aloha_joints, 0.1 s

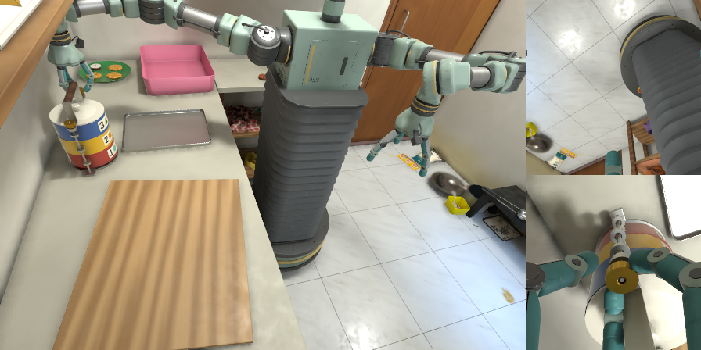R joints 63 117 -79 51 -106 105 36, 9 -823 211, 0 0 -100, 71 71 0, 30, tips 0 -22 146, 21 12 147, -20 12 147. L joints 102 32 -89 112 -116 114 -48, 438 114 237, 0 0 -100, 0 -100 0, 142, tips 0 82 147, 71 -41 147, -71 -41 147. Torso joints 362. Base. Camera 987 -434 732, -70 20 -69, 18 98 10
[1.772, 0.556, -1.547, 1.947, -2.022, 1.993, -0.830, 1.00, 0.000, 0.082, 0.147, 0.071, -0.041, 0.147, -0.071, -0.041, 0.147, 1.108, 2.043, -1.387, 0.886, -1.848, 1.840, 0.629, 0.21, 0.000, -0.022, 0.146, 0.021, 0.012, 0.147, -0.020, 0.012, 0.147, 0.362, 0.000, 0.000, 0.000]

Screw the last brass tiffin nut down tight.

[1.773, 0.556, -1.547, 1.947, -2.022, 1.993, -0.829, 1.00, 0.000, 0.082, 0.147, 0.071, -0.041, 0.147, -0.071, -0.041, 0.147, 1.118, 2.049, -1.388, 0.900, -1.852, 1.835, 0.726, 0.16, 0.000, -0.020, 0.145, 0.017, 0.010, 0.145, -0.016, 0.009, 0.145, 0.362, 0.000, 0.000, 0.000]
